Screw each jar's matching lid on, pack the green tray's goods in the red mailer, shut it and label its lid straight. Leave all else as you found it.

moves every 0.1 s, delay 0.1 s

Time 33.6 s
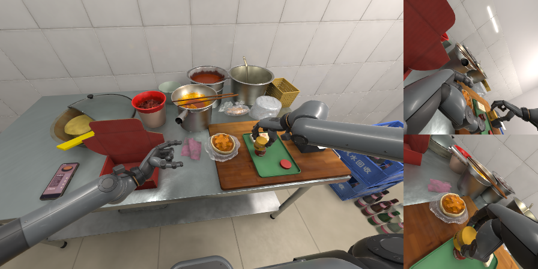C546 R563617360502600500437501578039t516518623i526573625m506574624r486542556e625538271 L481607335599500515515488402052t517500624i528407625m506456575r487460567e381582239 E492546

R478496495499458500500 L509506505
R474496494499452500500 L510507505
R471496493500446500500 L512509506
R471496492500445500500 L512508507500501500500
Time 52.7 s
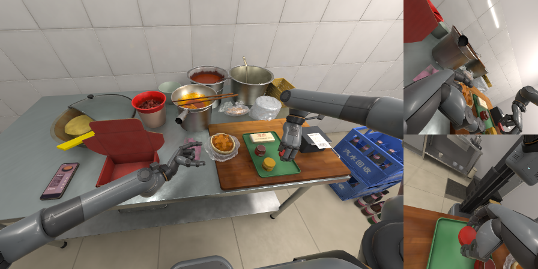C546 R590629355500600500464501407039t516518623i526574625m506573625r487542557e608544301 L499620345599500513513488402053t516501623i528407625m506457574r487460566e392591258 E492546

R464498525500497501500t502524495m500489497 L500500500
R469498521500498500500t502525494i499488497m500488496
R477498516500498500500
R488499508i499488498
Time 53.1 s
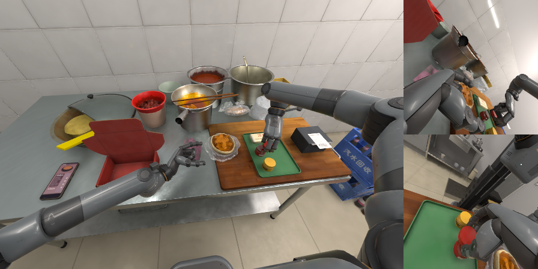C546 R575627365500600500469500405039t516518623i526574625m506573625r486543556e597547311 L499619344599500513513488402053t516501623i528407625m506457574r487460566e392591257 E492546

R496500502t503526494
R500500500i499487498
hold
R500501500t503524494i499488497
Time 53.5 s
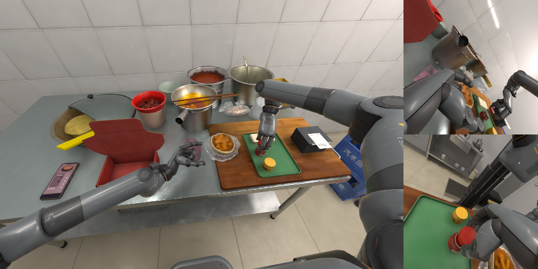C546 R571627367500600500470500405039t516518623i526574625m506573624r486543556e594548313 L499619344599500513513488402053t516501623i528407625m506457574r487460566e392591257 E492546

R501508499
R501514499
R501514500
R500511500
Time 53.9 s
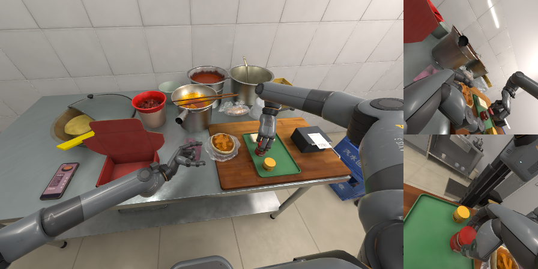C546 R572630367500600500470500405039t516518623i526574624m506573624r486543556e594550313 L499619344599500513513488402053t516501623i528407625m506457574r487460566e392591257 E492546

R500509499
R500507499
R500504500
hold
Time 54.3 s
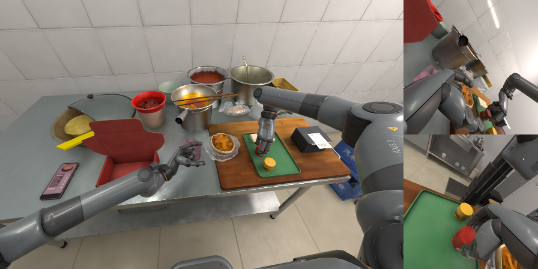C546 R572634367500600500470500405038t516518623i526574624m506573624r486543556e593552313 L499619344599500513513488402053t516501623i528407625m506457574r487460566e392591257 E492546

hold
hold
R501501500
R501502500500503500500
R501502500500521500500
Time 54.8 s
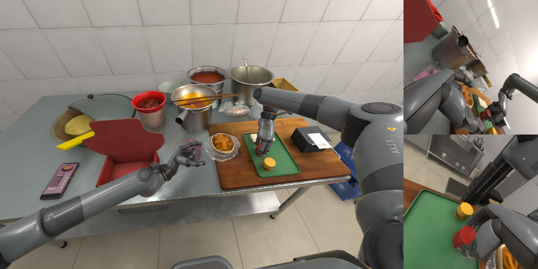C546 R572635367500600500470500405038t516519623i526574624m506573624r486543556e593552313 L499619344599500513513488402053t516501623i528407625m506457574r487460566e392591257 E492546

R501502501500540500500
R501502501500549500500
R502502501500551500500
R502502501500551501500
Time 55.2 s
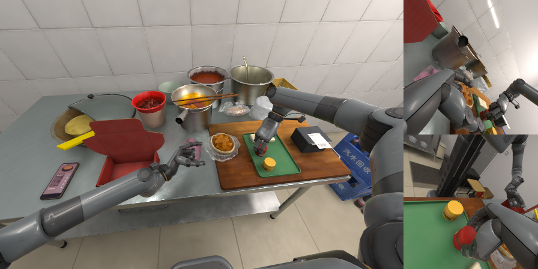C546 R571635367500600500423500436038t517519623i526574624m506573624r486543556e600552309 L499619344599500513513488402053t516501623i528407625m506457574r487460566e392591258 E492546

R502502501500551501500t502525494i499487498
R502501500500551500500
R502502500500551500500
R502502500500551500500
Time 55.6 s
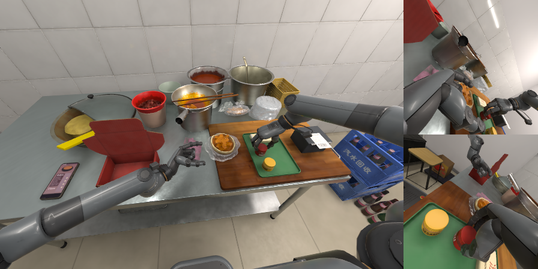C546 R572635367501600500400501506038t516519623i526575624m506573624r486543556e613547296 L499619344599500513513488402053t516501623i528407625m506457574r487460566e392591258 E492546

R503503500501551500500
R504507496504543498500
R504517480500533498500t502523495i499487498m500488497
R508519473493529495500
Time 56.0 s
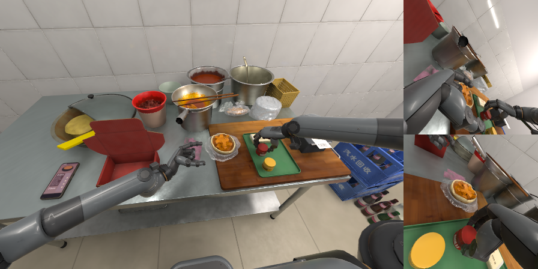C546 R573636367503600502426501567038t516520623i526575625m506574624r486543556e620538284 L499619345599500513513488402053t516501623i528407625m506457574r487460566e393591258 E492546

R511510483495532487500
R507489508507540482500
R500487516511560493500
R489491516511580513500
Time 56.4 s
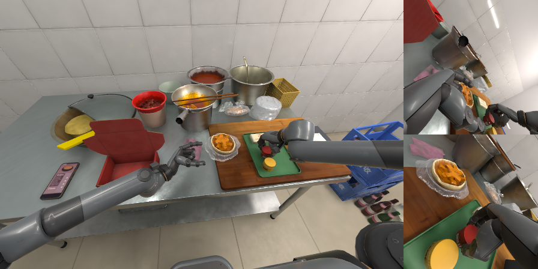C546 R576635364519598497470508595037t516520623i526574625m506574625r486543556e622538280 L499619344599500513513488402053t516501623i528407625m506457574r487460566e392591258 E492546

R490499509510580518500
R495502503506565508500t502520496i499489498m500488497
R498502500502554501500i499490498
R499502500500551500500t502519496
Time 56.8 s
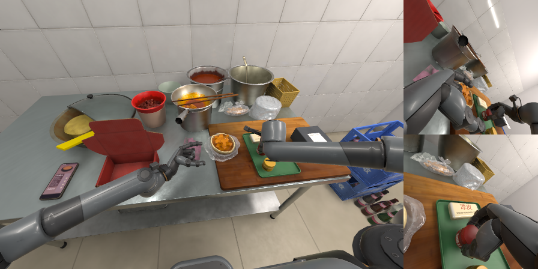C546 R572635366499600500568501574038t516520623i526573625m506574625r486543556e618549288 L499619344599500513513488402053t516501623i528407625m506457574r487460566e392591257 E492546

R499502500499551500500m500489497
R499502500499551500500t502519496i499491498
R498502500500551499500
R498502500500551499500m500490497
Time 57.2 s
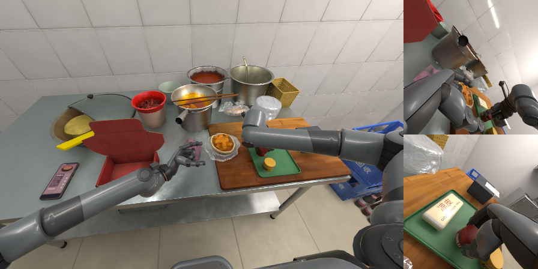C546 R572637367499600501600501508038t516519623i526573625m506574625r486543556e608559300 L499619344599500513513488402053t516501623i528407625m506457574r487460566e392591257 E492546

R499502500499547500500
R499502500499530500500
R499501500
R500501500500502500500
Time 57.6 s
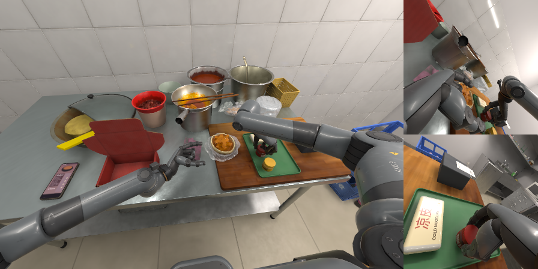C546 R572637367499600500589501455038t515520623i526573625m506574625r486543556e599566306 L499619344599500513513488402053t516501623i528407625m506457574r487460566e392591258 E492546

Rt503521495i499490498m500488496
R500500500
hold
hold
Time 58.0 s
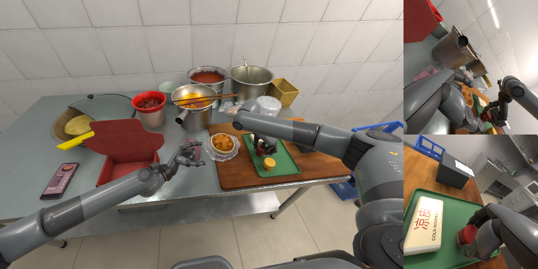C546 R572637366499600500589501455037t515520623i526573625m506574625r486543556e599566306 L499619344599500513513488402053t516501623i528407625m506457574r487460566e392591257 E492546

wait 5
Rt503520496m500489497
Rt501509499i500495500m500494499
Rt500499500i500501500m500500501
Rm500501500
Rt500499500i500502500m500502500
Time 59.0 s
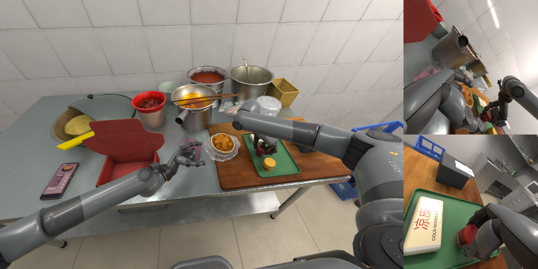C546 R572637367499600500589501455039t515519623i526574625m506575625r486543556e599566306 L499619344599500513513488402053t516501623i528407625m506457574r487460566e392591257 E492546

Rt500498500i500502500m500502499
Rt500497500i500503500m500503500
Rt501492500i501509499m500509499r500499504
Rt502491500i501509499m500509499r500499505
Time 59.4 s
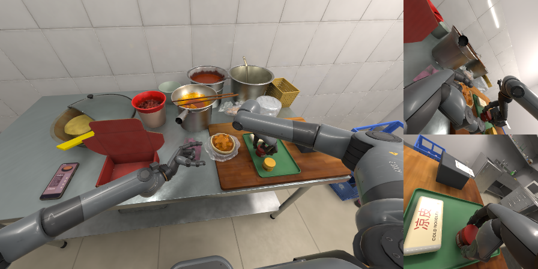C546 R572637366499600500589501455044t515516623i526577625m506578625r486543556e599566306 L499619344599500513513488402053t516501623i528407625m506457574r487460566e392591257 E492546

Ri501507500r500500506
Rm500502500r500499505
Rr500499505
hold
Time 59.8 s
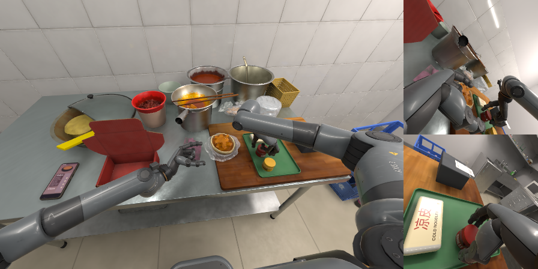C546 R572637366499600500589501455062t516508623i527586625m506587624r487542563e599566306 L499619344599500513513488402053t516501623i528407625m506457574r487460566e392591257 E492546

hold
hold
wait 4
R500494500
R500486500
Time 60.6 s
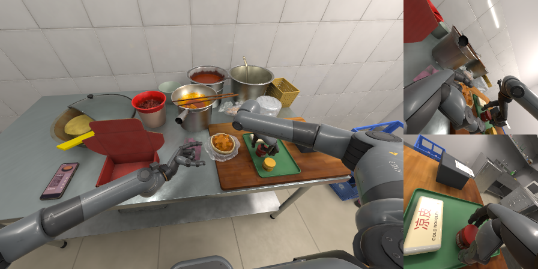C546 R572637366499600500589501455062t516507623i527586625m506586624r487541566e599566306 L499619344599500513513488402053t516501623i528407625m506457574r487460566e392591257 E492546

R500481500500498500500e504489500
R500480500500494500500e505482501
R500485500500482500500e509479498
R500492500500466500500
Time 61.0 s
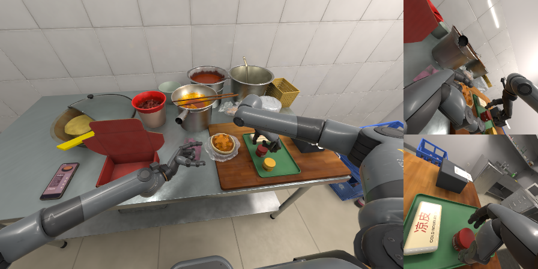C546 R572630367499600500591501458062t516507623i527586625m506586624r487541566e600562306 L499620344599500513513488402053t516501623i528407625m506457574r487460566e392591257 E492546

R501497499500456499500
R501498499500452499500
R500499499500450500500
R500499500500450500500
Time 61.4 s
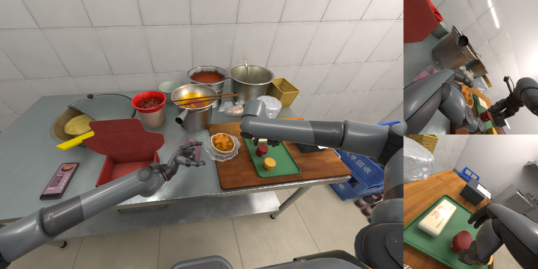C546 R572628367500600500599500517062t516507623i527586625m506586625r487541566e609555300 L499619344599500513513488402053t516501623i528407625m506457574r487460566e392591257 E492546

R500498500501450500500
R500498500501450500500
R500499500500450500500
R500498500500450500500
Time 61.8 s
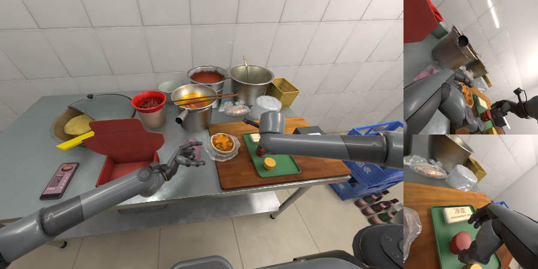C546 R572627367501600500561500579062t516507623i527586625m506586625r487541566e619547287 L499619344599500513513488402053t516501623i528407625m506457574r487460566e392591257 E492546

R501498500500450501500
R501498500500450501500
R501498501500457501500
R501498502500467501500
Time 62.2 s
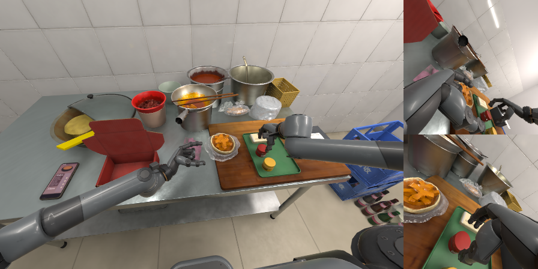C546 R571627366501600499490501599062t516507623i527586625m506586625r487541566e623539276 L499619344599500513513488402053t516501623i528407625m506457574r487460566e392591258 E492546

R501498502500473501500
R501499501500474501500
R501499501501475500500e496493508
R500499500500475499500
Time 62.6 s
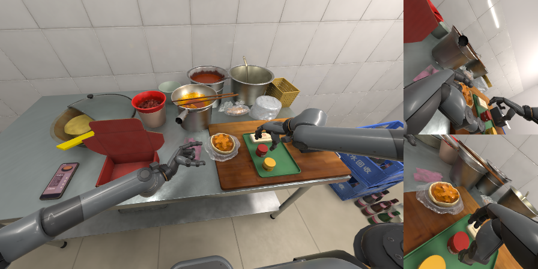C546 R572626366500600500447500585062t516507623i527586625m506586625r487541566e623536276 L499619344599500513513488402053t516501623i528407625m506457574r487460566e392591257 E492546

R499499500500475499500
R499500499500474500500
R499499499499468500500e497516512
R499498499499459500500
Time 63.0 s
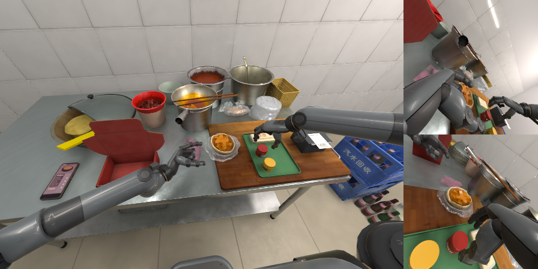C546 R572626367500600501420500560062t516507623i527586625m506586625r487541566e621536280 L499620344599500513513488402053t516501623i528407625m506457574r487460566e392591257 E492546

R499499499499452500500
R499498501500450500500
R500499500500450500500e478520534
R500499499499449500500
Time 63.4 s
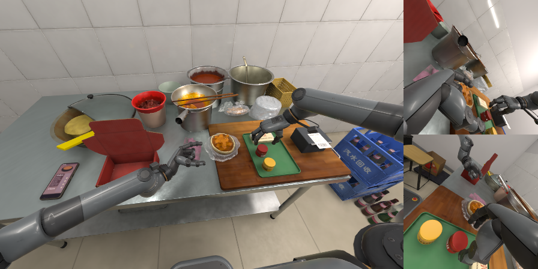C546 R571625366500600500400500498062t516507623i527586625m506586625r487541566e616546291 L499619344599500513513488402053t516501623i528407625m506457574r487460566e392591257 E492546

R500499499499449499500
R500500500500450499500e469508532
R500499500500454499500
R500499500500460498500
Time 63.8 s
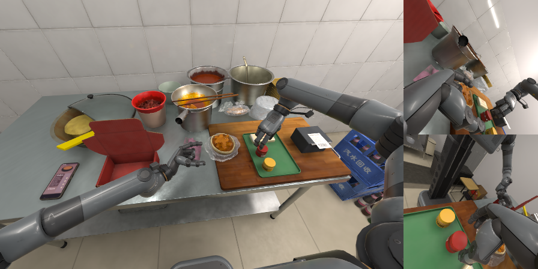C546 R571625366498600500428499430062t516507623i527586625m506586625r487541566e604552304 L499620344599500513513488402053t516501623i528407625m506457574r487460566e392591257 E492546

R501500499500474498500
R501499500500488498500
hold
hold
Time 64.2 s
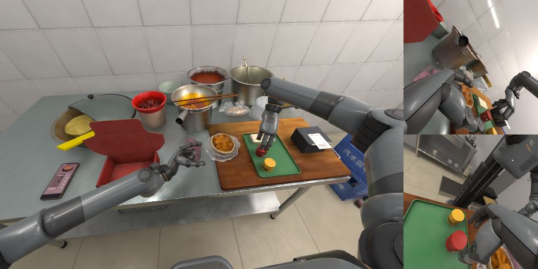C546 R571625366499600500462499407062t516507623i527586625m506586625r487541566e598553309 L499620344599500513513488402053t516501623i528407625m506457574r487460566e392592257 E492546

R501502499
R502511499
R504521498e498506501
R503524499501501500500e498508501
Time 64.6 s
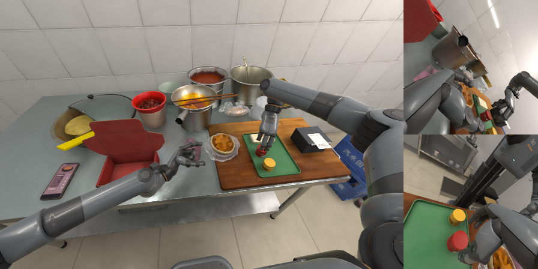C546 R572626366500600500462500407062t516507623i527586625m506586625r487541566e598554310 L499620344599500513513488402053t516501623i528407625m506457574r487460566e392592257 E492546

R501520500e497507502
R500512499
R500504499
hold
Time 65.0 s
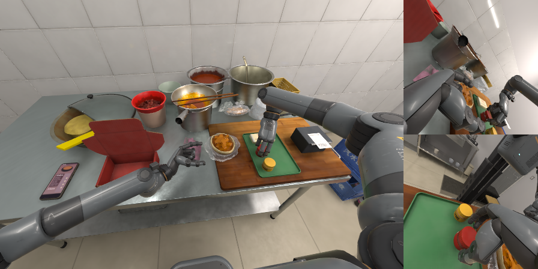C546 R573635366500600500462500408062t516507623i527586625m506586625r487541566e597556310 L499619344599500513513488402053t516501623i528407625m506457574r487460566e392591257 E492546

hold
Rt500504500i500497500m500497500
Rt500509500i499492500m500492500
Rt500513500i499488500m500488500
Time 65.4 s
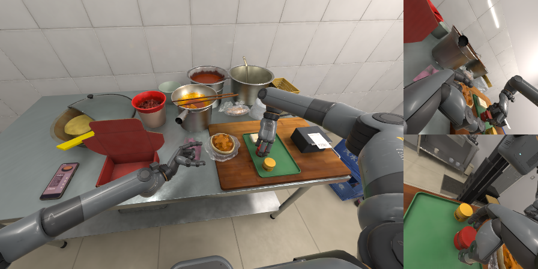C546 R573635366500600500462500408059t517509623i527585625m506585625r487541566e597557310 L499619344599500513513488402053t516501623i528407625m506457574r487460566e392591257 E492546

Rt500512500i499488500m500488500
Rt501502500i500499500m500499500
Rt501511498i500496499m500496498r500500499
Rt502522495i499491498m500491497r500500497
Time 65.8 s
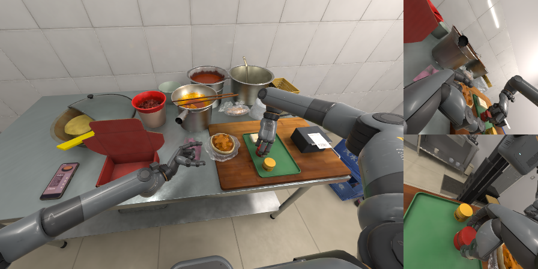C546 R573635366500600500462500408043t517517624i526576625m506577625r487541566e597557310 L499619344599500513513488402053t516501623i528407625m506457574r487460566e392591257 E492546

Rt502527493i499487497m500487496
Rr500500497
Rt502527493i499485497m500485496r500500497
Rt503527493
